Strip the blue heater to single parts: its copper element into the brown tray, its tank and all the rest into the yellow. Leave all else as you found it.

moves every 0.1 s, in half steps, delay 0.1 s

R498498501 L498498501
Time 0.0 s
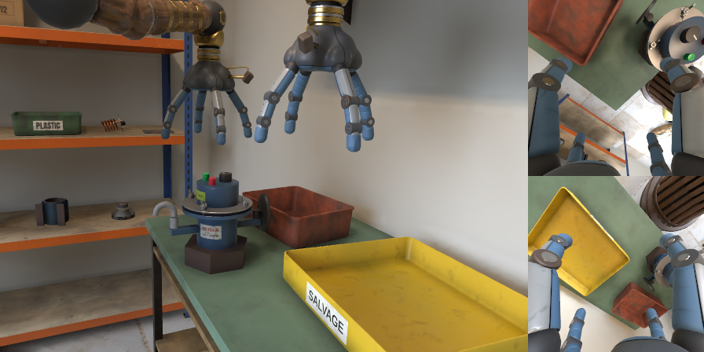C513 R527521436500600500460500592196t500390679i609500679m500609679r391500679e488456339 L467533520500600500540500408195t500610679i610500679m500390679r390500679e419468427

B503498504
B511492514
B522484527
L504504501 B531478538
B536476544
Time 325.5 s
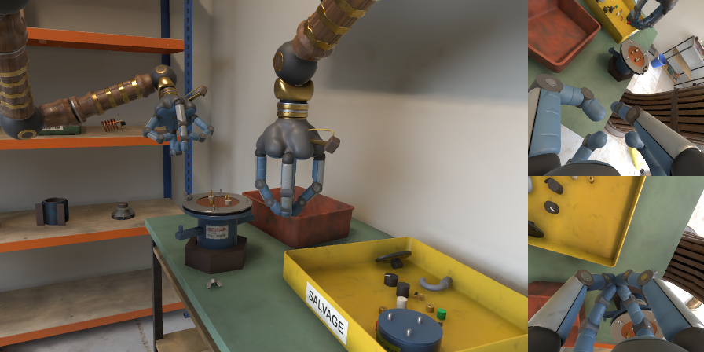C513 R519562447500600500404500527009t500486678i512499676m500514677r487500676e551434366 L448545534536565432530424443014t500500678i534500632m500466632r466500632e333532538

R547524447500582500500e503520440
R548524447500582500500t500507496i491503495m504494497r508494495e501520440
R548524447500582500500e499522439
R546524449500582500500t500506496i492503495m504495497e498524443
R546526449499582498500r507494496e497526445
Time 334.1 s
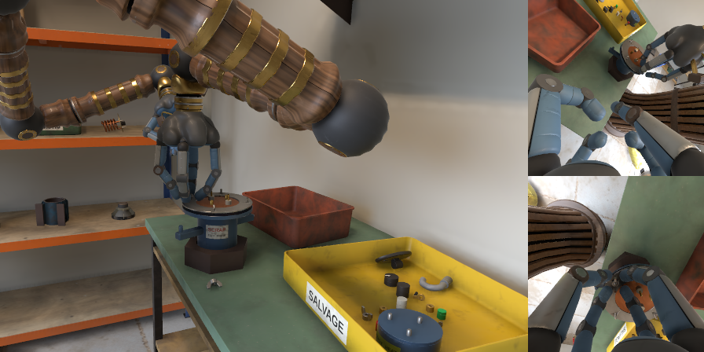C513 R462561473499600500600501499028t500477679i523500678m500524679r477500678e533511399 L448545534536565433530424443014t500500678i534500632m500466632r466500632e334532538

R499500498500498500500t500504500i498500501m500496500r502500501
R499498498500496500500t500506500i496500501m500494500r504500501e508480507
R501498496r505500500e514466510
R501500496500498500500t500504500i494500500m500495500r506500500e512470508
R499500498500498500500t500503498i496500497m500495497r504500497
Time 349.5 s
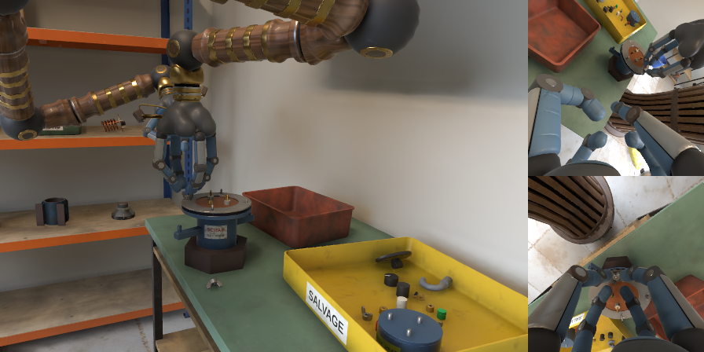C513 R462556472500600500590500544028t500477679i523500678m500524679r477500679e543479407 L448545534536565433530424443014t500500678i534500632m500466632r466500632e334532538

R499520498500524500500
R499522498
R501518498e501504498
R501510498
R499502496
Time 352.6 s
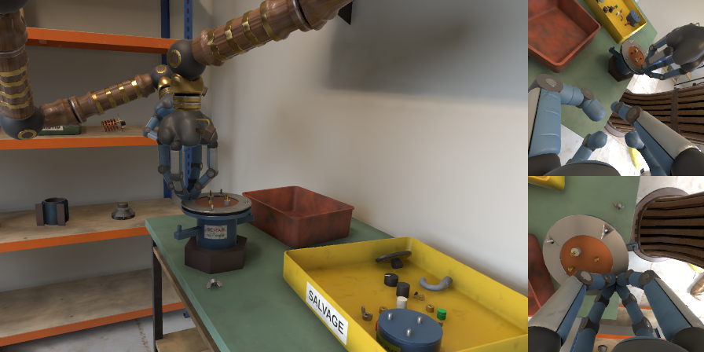C513 R462561473500600500400500502007t500486677i514501677m500512677r487498678e541453416 L448545534536565432530424443014t500500678i534500632m500466632r466500632e334532538

R501500498500404500500
R501500498500404500500i493496496r512503493
R501500498500404500500e493478508
R501500498500404500500
R501500498500404500500e493474508
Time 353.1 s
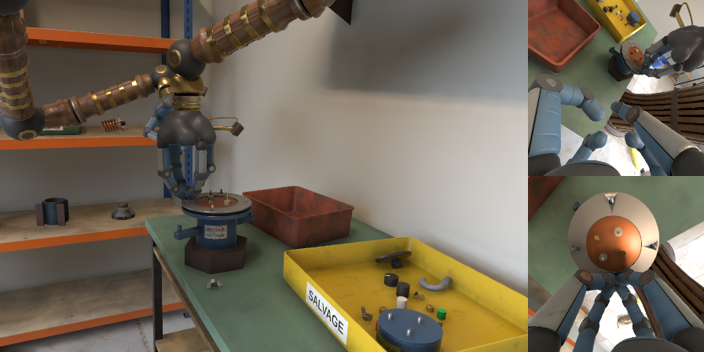C513 R462561472500600500438500422007t500486677i514501677m501512677r487499678e539446419 L448545534536565433530424443014t500500678i534500632m500466632r466500632e334532538

R501500498500404500500
R501500498500404500500e491480510
R501500498500404500500
R501500498502406501500e489482509
R501500498502436501500
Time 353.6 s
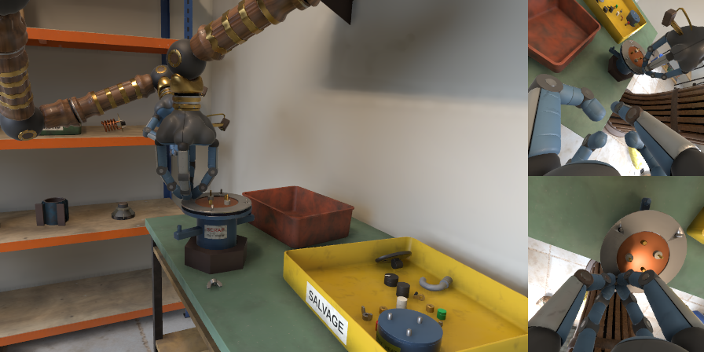C513 R462561472500600500523500403007t500486677i514501677m500512677r487499678e537439421 L448545534536565432530424443014t500500678i534500632m500466632r466500632e334532538

R501502498500474500500
R500500500500496500500m497489493
hold
Rt500506496i494496497m497491494r510502494
R501502498502504501500t500502499i498498499m499496498r504501498
R501502498502506501500t500499500i501500500m500500501r499500500
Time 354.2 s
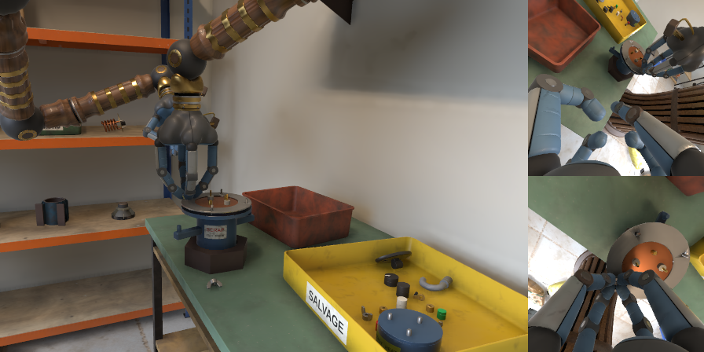C513 R462561472500600500534500406007t500486677i514501677m500513677r487499678e536438421 L448545534536565432530424443014t500500678i534500632m500466632r466500632e334532538

R501502498500506500500t500499500m500501500r499500500
R500500500500508500500t500498500i502500500m500502500r498500500
R500490500500512500500t500498500i503500500r498500500
R501480498500516500500t500495500i505499500m500505500r495500500
R499476496500524500500t500494501i507499501m499507500r493501500
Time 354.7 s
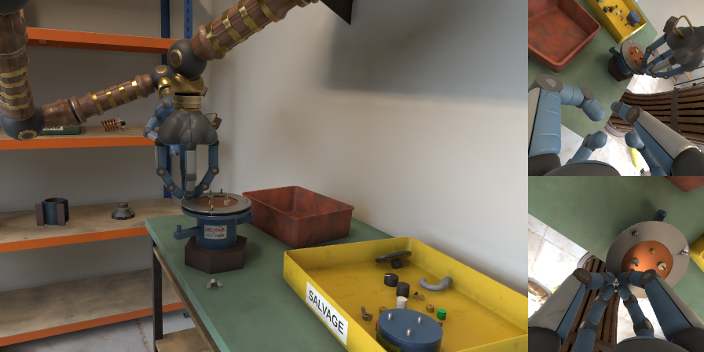C513 R462559473500600500527500404013t500483677i517501677m501516677r484499678e537438420 L448546534536565432530424443014t500500678i534500632m500466632r466500632e334532538

R499478496500534500500t500495501i505499502m499507501
R499486498500556500500t500496501i504500502r496501501e504500495
R499496498500580500500t500498501m500503501e506508495
R499500498500592500500r499500501
R501500498500594500500r499500500e506516495
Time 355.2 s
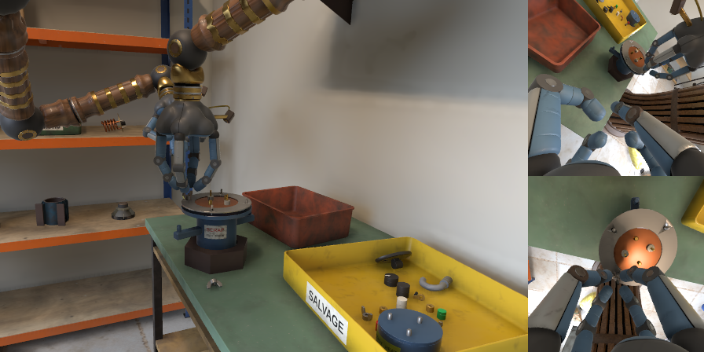C513 R462556472500600500475500403027t500477679i523500679m500523678r477500679e538439418 L448545534536565433530424443014t500500678i534500632m500466632r466500632e334532538

R501498498500594500500
R499498498500592500500
R499500496500592500500e506516495
R499500496500594500500
R499498498500594500500e506514495
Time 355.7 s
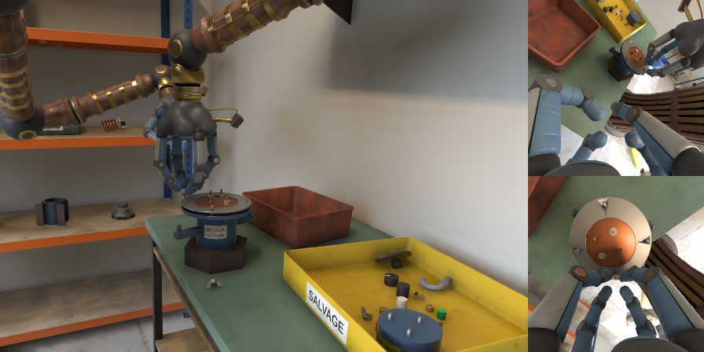C513 R462556473500600500409500459028t500477679i523500679m500524678r476500679e540443417 L448545534536565433530424443014t500500678i534500632m500466632r466500632e334532538

R499498498500594500500
R501500498500594500500
R501500498500592500500e506522493
R499500498500592500500
R499498498500594500500e503518497
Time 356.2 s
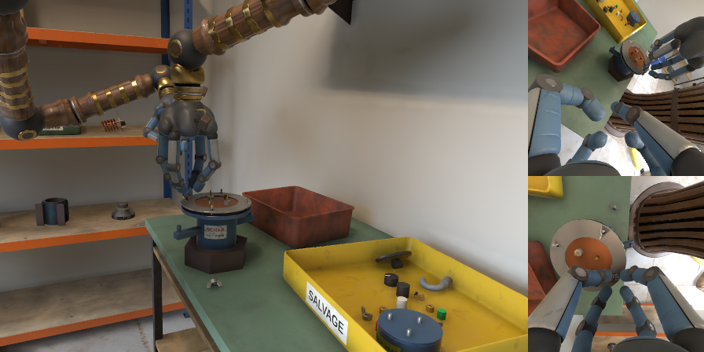C513 R462556473500600501411499545028t500477679i523500679m500524678r476500679e541449415 L448545534536565433530424443014t500500678i534500632m500466632r466500632e334532538

R499498498500594500500
R499500496500594500500e504522495
R499500496500594500500
R499498498500592500500e504522495
R499500498500592500500
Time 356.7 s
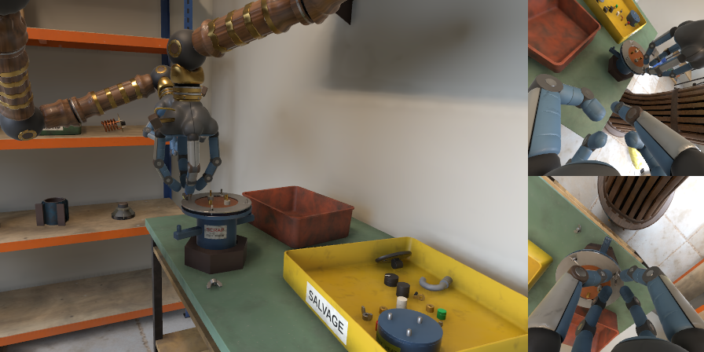C513 R462556473500600500480500598028t500477679i523500679m500524678r476500679e542454414 L448545534536565433530424443014t500500678i534500632m500466632r466500632e334532538

R501500498500594500500e504524493
R501500496500594500500
R501498496500594500500e505528489
R499498498502594501500
R499500498502594501500e502524492
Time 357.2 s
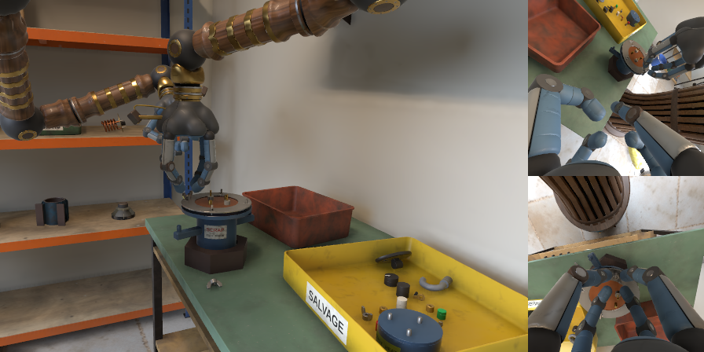C513 R462556473500600500564500577028t500477679i523500679m500524678r476500679e543462411 L448545534536565433530424443014t500500678i534500632m500466632r466500632e334532538

R499500498500592500500
R499506498500570500500
R499516498500536500500
R501522496500512500500
R499522496
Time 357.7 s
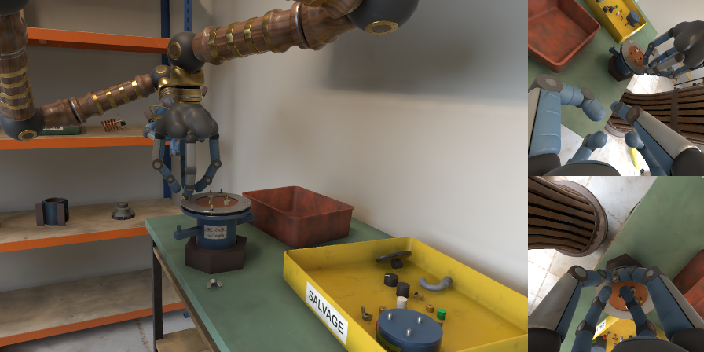C513 R462558473500600500596500527028t500477679i523500679m500524678r476500679e543469410 L448545534536565433530424443014t500500678i534500632m500466632r466500632e334532538

R499514498
hold
hold
Rt500501500
R499498496t500505500i496500500m500496500r504500500
R500498494501498498500e499492504
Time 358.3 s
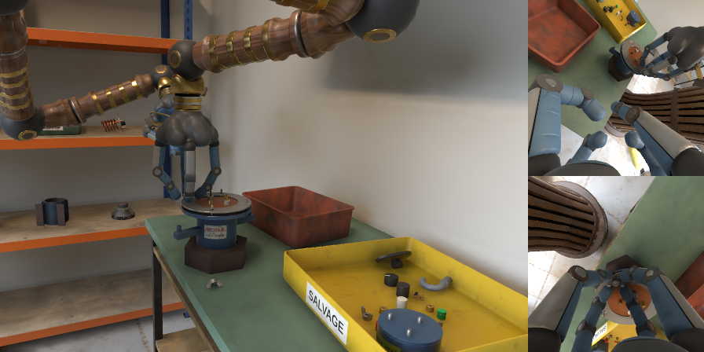C513 R462561473500600500596500527027t500477679i523500679m500524678r476500679e543470410 L448545534536565433530424443014t500500678i534500632m500466632r466500632e334532538

R499498496501496498500t500505500i495500500r505500500e498490506
R499498498500494500500t500504500i495500500m500496500r505500500
R501498498500482500500m500496500r505500500
R501498498500466500500t500502499i497500499m500498499r503500499
R499498498500438500500t500505497i493500496m500494496r507500496e497478510
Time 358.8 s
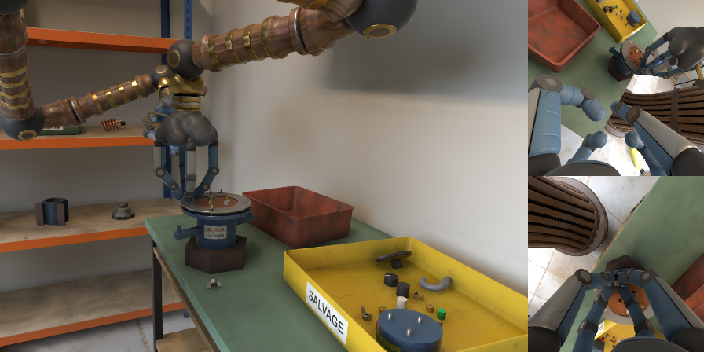C513 R462561472500600500593500537016t500483679i517500679m500518679r483500679e543467411 L448545534536565432530424443014t500500678i534500632m500466632r466500632e334532538

R499500496500414500500t500501499i499500500m500498500r501500500
R499498496500406500500t500502499i498500499m501498499r502500499e497464512
R501498498500404500500t500505498i493500497m501494498r507500497
R501498498500404500500t500509495i487500493m501488493r513500493e495472511
R501498498500404500500t500509495i487500493m501488493r513500493e497472512
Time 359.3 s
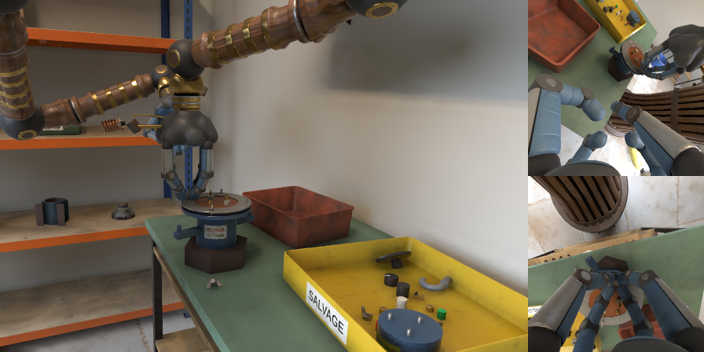C513 R462561472500600500536500593012t500485678i514500678m499516678r485500678e542459414 L448545534536565432530424443014t500500678i534500632m500466632r466500632e334532538

R499498498500404500500i489500494m501490495r511500494
R499498498500404500500t500506496m501492495e495472509
R499500498500404500500t500506497i490501494m501492496r510499494
R499500498500404500500m502492496e492470512
R501498496500404500500
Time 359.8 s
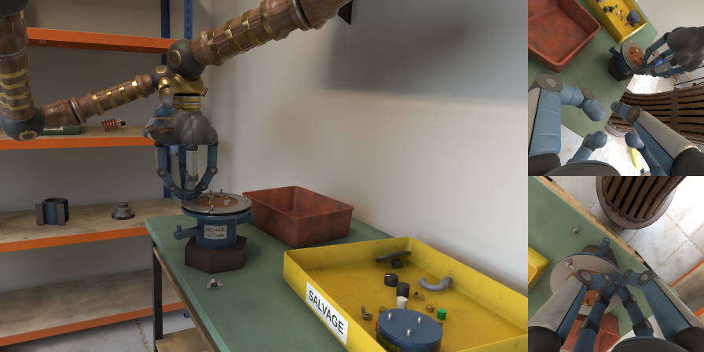C513 R462561472500600501448500586009t500486678i513500677m499514677r486500677e540451417 L448545534536565432530424443014t500500678i534500632m500466632r466500632e334532538

R499500496500404500500
R499500498500404500500e490480512
R499500498501404498500t500505497i492501495m502493496r509500495
R499500498501404498500i492501496m502494497e493476510
R499498496500404500500r508499496
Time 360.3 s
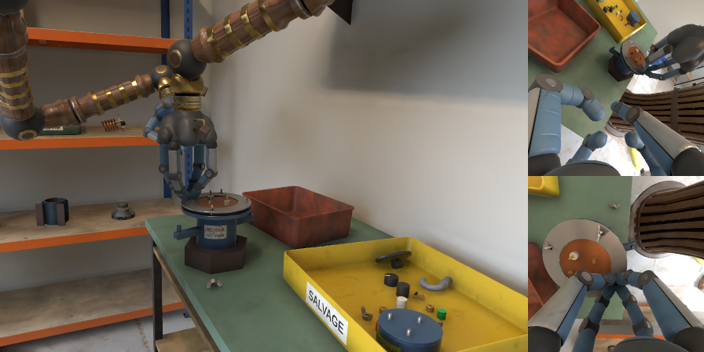C513 R462561472500600501401500511009t500486678i513500677m499514677r486500677e538444419 L448546534536565432530424443014t500500678i534500632m500466632r466500632e334532538

R499500496498404499500t500506497i491501495r509499495e490480512
R499500496498404499500
R499500498500404500500e491480510
R499500498500404500500
R499500496500404500500i492501496e491482508
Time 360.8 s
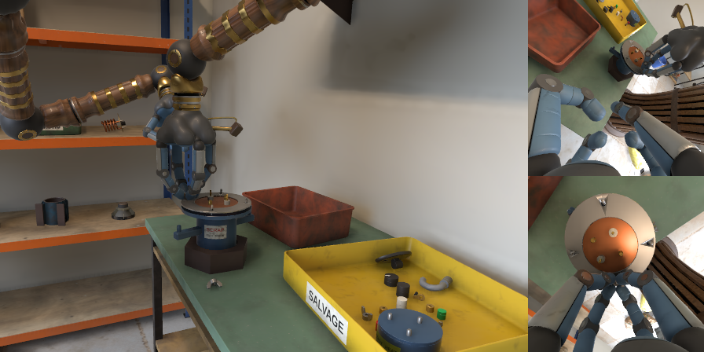C513 R462561472501600500430500428010t500486678i513500677m499514677r486500677e536438422 L448545534536565432530424443014t500500678i534500632m500466632r466500632e334532538

R499500496500404500500
R499500496500404500500t500505497i493501496m503495497r508499496e491484508
R501500498500404500500
R501500498500406500500t500504498e491486508
R501496496500436500500
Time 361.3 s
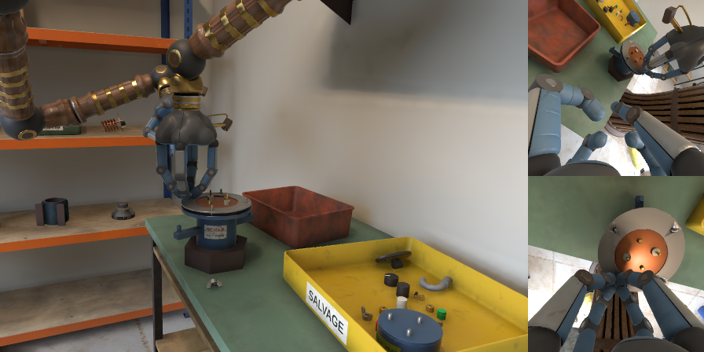C513 R462561472501600500514500401009t500486678i514500677m500515677r486500677e534433424 L448545534536565432530424443014t500500678i534500632m500466632r466500632e334532538

R499492496500474500500t500505498i491501495m502494497r509499495
R499488498t500505497i491502495
R501482498t500503498i495502497m501498499r505498497
R501480498t500502499
R499482498
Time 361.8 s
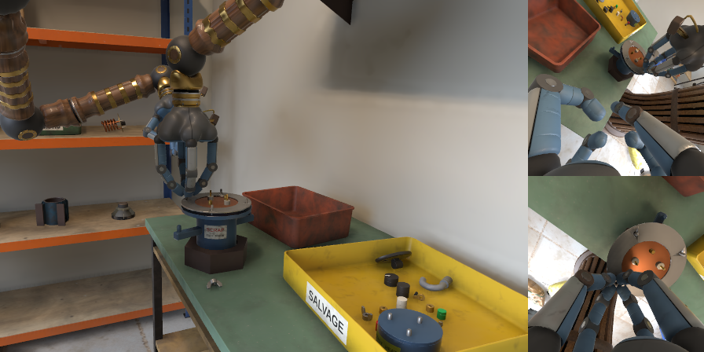C513 R462558472501600500534500406010t500486678i514500678m500515677r486500677e534430423 L448545534536565432530424443014t500500678i534500632m500466632r466500632e334532538

R499488498i494502497r506498497
hold
hold
hold
Ri495502497r505497497e510518493
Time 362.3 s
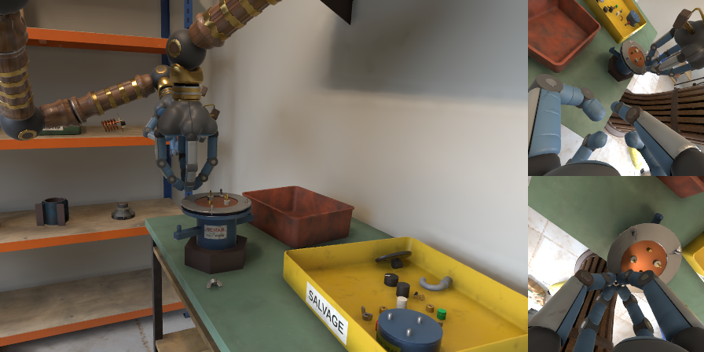C513 R462556472501600500534500406010t500485678i514500678m500515677r486500677e534430422 L448545534536565432530424443014t500500678i534500632m500466632r466500632e334532538

Rm502498499e518542487
Ri495502498e524558482
Re525564480
Re523566479
Re521566479
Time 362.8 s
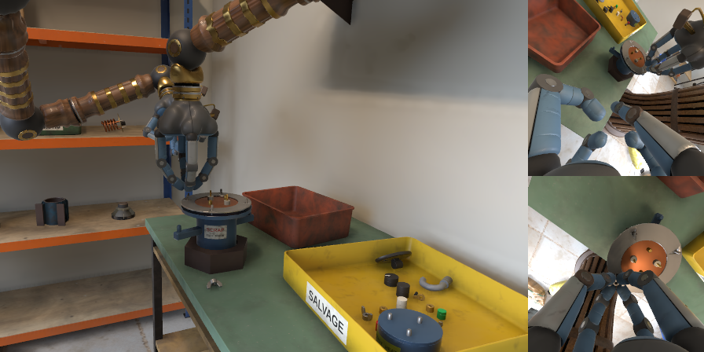C513 R462556472500600500534500406011t500485678i514500678m500515677r486500677e540444417 L448545534536565433530424443014t500500678i534500632m500466632r466500632e334532538

Re516564482
Rt500502499m501499500r504498498e514564481
Re509572482
Ri496502497e507572481
Rm502498499e506570481
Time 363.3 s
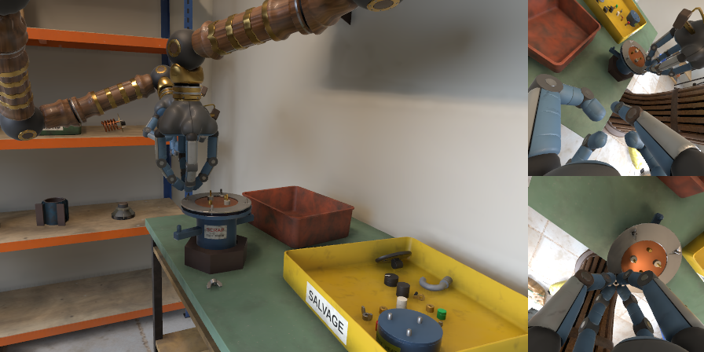C513 R462556472500600500534500406011t500485678i514500678m500516678r486500677e543462412 L448545534536565433530424443014t500500678i534500632m500466632r466500632e334532538

Ri496502498m502499499e500566485
Rm502498499e498566485
Re496566484
Re494568484
Re493556488
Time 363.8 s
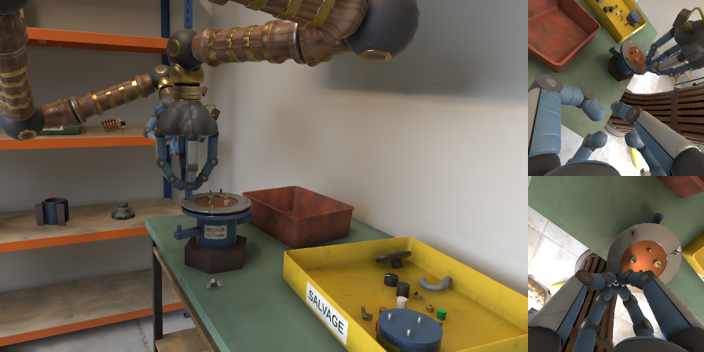C513 R462556472500600500534500406011t500485678i514500678m500515678r486500677e542481407 L448546534536565433530424443014t500500678i534500632m500466632r466500632e334532538

Ri495501497r505498498
Rt500501499i496501498m501499499r504498498
hold
Ri497502498r503498498
Rt500502499i496502498m502498499r504498498
R501496496t500503499i494502497m502496499r506498497
